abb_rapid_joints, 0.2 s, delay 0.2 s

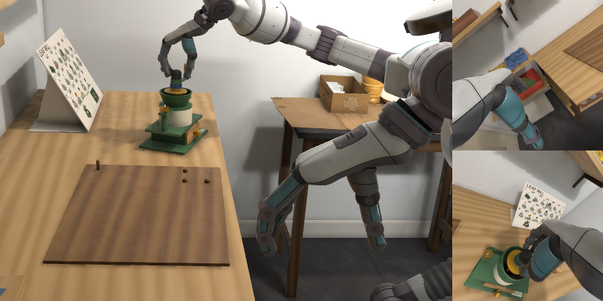R joints 124 70 -68 101 62 -88 52, 779 -498 226, -1 -1 -100, 90 -44 0, 40, tips 23 29 153, 35 88 154, 9 91 154. L joints 37 75 43 112 81 -100 12, 546 601 290, 0 0 -100, -100 0 0, 119, tips 21 13 152, 30 -130 154, 6 -130 154. Torso joints 286. Base. Camera 713 1250 665, -5 -93 -37, -100 3 5
T_ROB_R: MoveAbsJ [123.5,69.9,-67.9,100.9,62.3,-88.5,52.5], vmax, fine, tool0;
T_ROB_R: g_MoveTo 40.4;
T_ROB_R: Set_thumb [22.8,28.6,153.2];
T_ROB_R: Set_index [34.8,88.1,154.1];
T_ROB_R: Set_middle [8.6,90.6,154.2];
T_ROB_L: MoveAbsJ [36.7,75.2,42.8,112.4,81.1,-99.7,12.2], vmax, fine, tool0;
T_ROB_L: g_MoveTo 119.0;
T_ROB_L: Set_thumb [21.4,13.5,151.9];
T_ROB_L: Set_index [29.9,-129.6,153.6];
T_ROB_L: Set_middle [5.8,-130.1,154.5];
Set_torso [286.1];
Set_base [0.0,0.0,0.0];

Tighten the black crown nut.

T_ROB_R: MoveAbsJ [123.6,69.7,-67.9,100.9,62.2,-88.6,52.5], vmax, fine, tool0;
T_ROB_R: g_MoveTo 37.2;
T_ROB_R: Set_thumb [21.8,29.6,153.2];
T_ROB_R: Set_index [33.8,87.2,154.1];
T_ROB_R: Set_middle [9.0,87.0,154.1];
Set_base [0.1,0.2,0.1];
